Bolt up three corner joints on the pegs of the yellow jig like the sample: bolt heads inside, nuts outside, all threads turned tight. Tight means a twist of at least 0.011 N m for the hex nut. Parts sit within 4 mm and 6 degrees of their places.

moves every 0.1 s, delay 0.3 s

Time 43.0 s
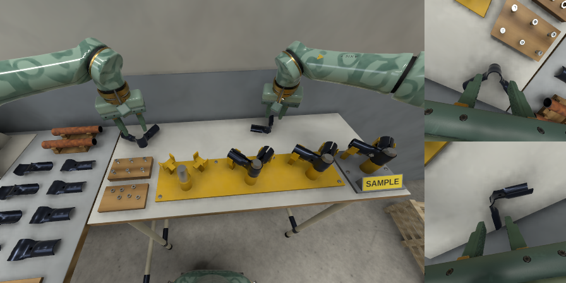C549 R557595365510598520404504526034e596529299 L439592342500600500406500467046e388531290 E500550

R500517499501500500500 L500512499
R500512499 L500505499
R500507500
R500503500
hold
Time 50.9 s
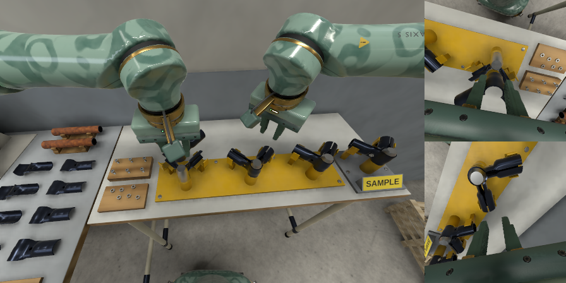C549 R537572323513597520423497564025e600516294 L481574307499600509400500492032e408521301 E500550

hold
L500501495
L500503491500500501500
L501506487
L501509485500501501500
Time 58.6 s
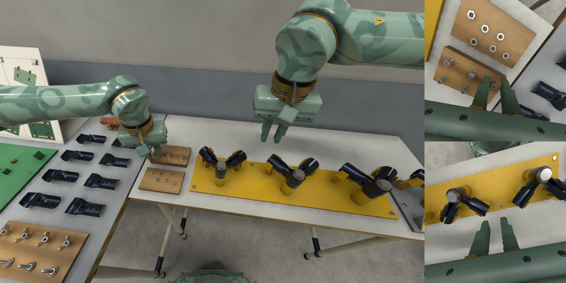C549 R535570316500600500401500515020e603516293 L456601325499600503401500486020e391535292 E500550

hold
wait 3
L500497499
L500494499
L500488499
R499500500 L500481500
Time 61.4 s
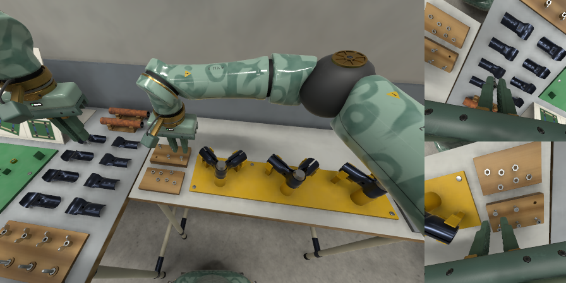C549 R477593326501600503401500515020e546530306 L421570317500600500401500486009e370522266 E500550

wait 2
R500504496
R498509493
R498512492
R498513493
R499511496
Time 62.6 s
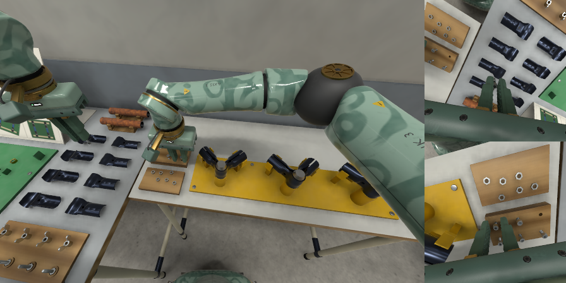C549 R476600322501600503401500514020e545534306 L421570317500600500401500486009e370522266 E500550

hold
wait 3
R500496500
R500493500
R501487499
R501480499
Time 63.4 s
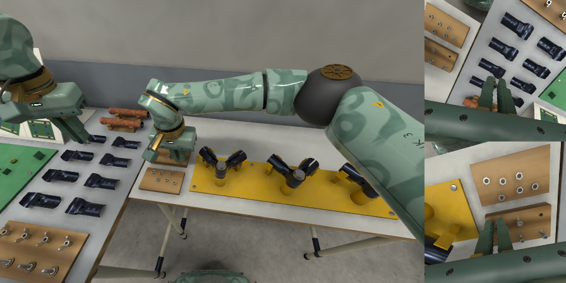C549 R476600323501600503401500514009e545534306 L421570317500600500401500486009e370522266 E500550

R500470500
R500461500
R500456500
R500455500e500475496
R500464500e500481496
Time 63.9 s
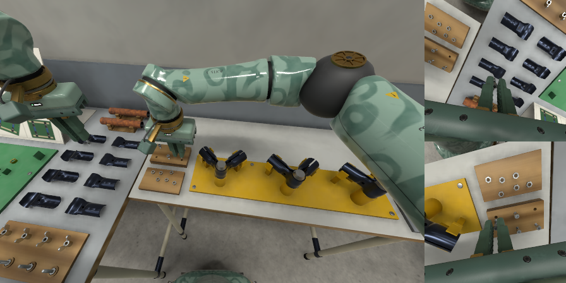C549 R476591322501600503401500514009e546528306 L421570317500600500401500486009e370522266 E500550

R500477500e499487497
R500488499e500492498
Re500500500
hold
hold
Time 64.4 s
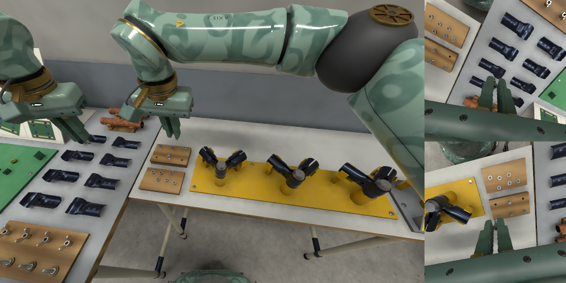C549 R476571323500600503401500514009e546517305 L421570317500600500401500486009e370522266 E500550

hold
hold
R501500500
hold
R500500500
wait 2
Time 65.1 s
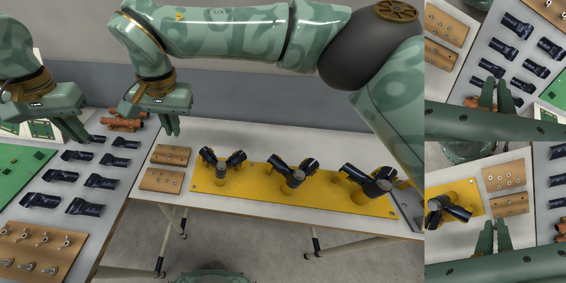C549 R476570322500600503401500514009e546516305 L421570317500600500401500486009e370522266 E500550

hold
B500498500
B500491498
B499480495
B498470493
R504499499 B498461491
B498453490
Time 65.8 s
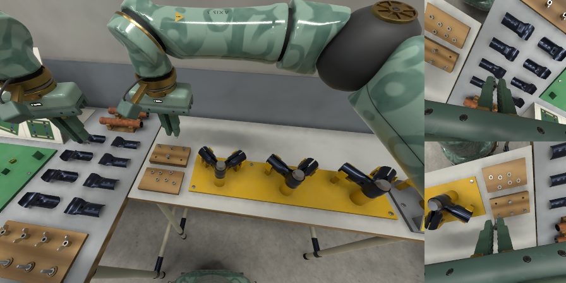C549 R476570322501600503401500514009e547517305 L422570317500600500401500486009e371522266 E500550

B497447488
B497442487
B497438486
B496436485
B496434485
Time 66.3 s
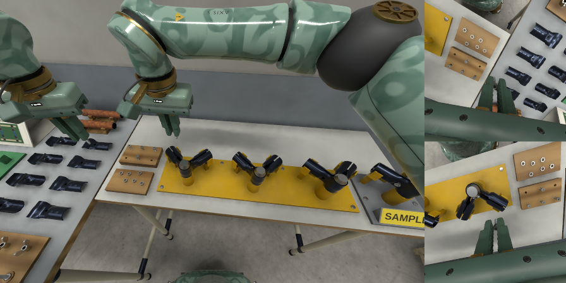C549 R476570322501600503401500514009e546517304 L421570317500600500401500486009e371522265 E500550

B497437486
B497440486
B497443487
B497449489
B497457490
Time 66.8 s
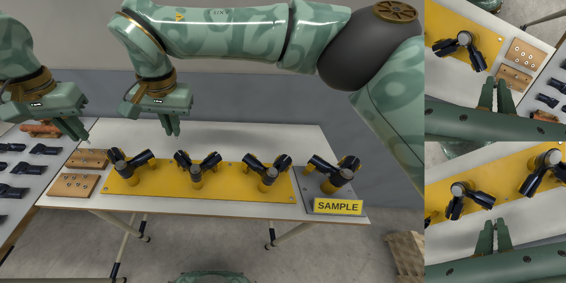C549 R475570322500600503401500514009e545517305 L421570317500600500401500486009e370522266 E500550

B498466492
B499476494
L497501500500500499500 B500485497
L499500500
hold
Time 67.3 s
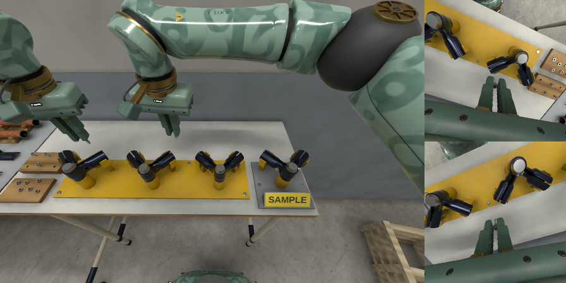C549 R475570322500600503401500514009e545517305 L421570317500600500401500486009e369522266 E500550

hold
hold
hold
hold
R503501498500502498500
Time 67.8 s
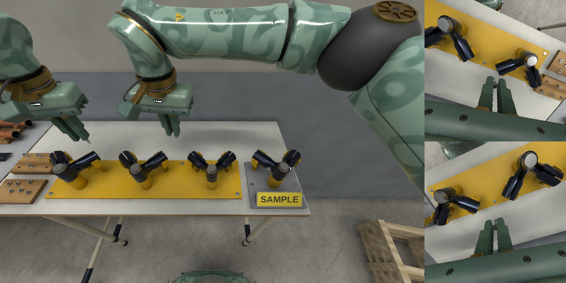C549 R476570322501600503401500514009e546517305 L421570317501600500401501486009e371522265 E500550

R511505496499507496500e502497500
R521509492497515492500e504490498
R532512487494524486500e501487497
R540512481489534480500e499487496
R544510475482544475500e496492497
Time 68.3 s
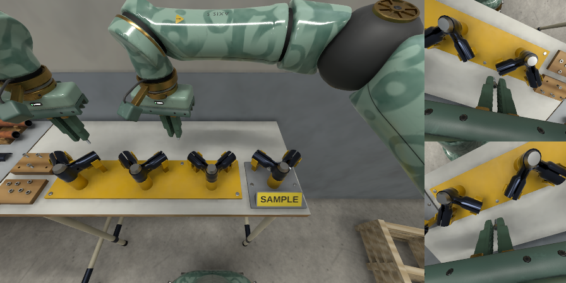C549 R478571322503600502402503519009e546516305 L421570317501600500401501486009e370522265 E500550

R543504470473552474500e502502501
R537497466464557477500e520516507
R528490470459558484500e540526511
R520486478460551493500e556531509
R514484486465543501500e563531503
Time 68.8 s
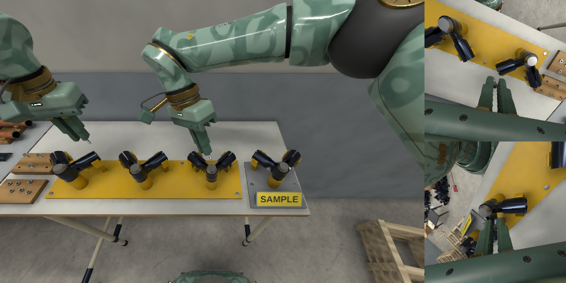C549 R498577311528588463443547568009e547512304 L421570317501600500401501486009e370522266 E500550

R511483491470537505500e564526495
R510483496475532508500e558521490
R511484501479529509500e555518485
R511485505483524509500e545515484
R511486507486520509500e536512484
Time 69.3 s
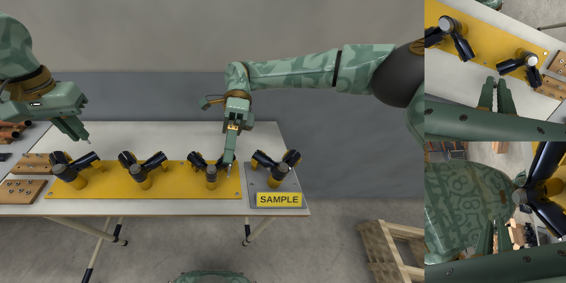C549 R508570300474538411503592539009e575526306 L421570317501600500401501487009e370522265 E500550

R510488507490516508500e528509486
R509491506494511506500e519506490
R505495504497505504500e509503495
hold
hold
